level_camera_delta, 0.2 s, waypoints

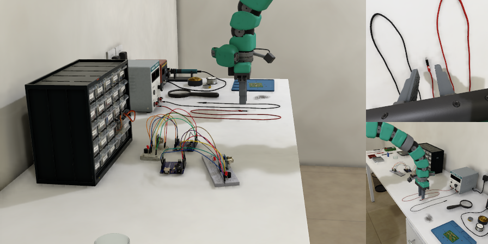R 178 396 1529, 1 100 -1, -17 0 -99, 31. Camera 437, -1 29 96, 100 3 0

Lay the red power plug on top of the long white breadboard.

R500506500501500502500
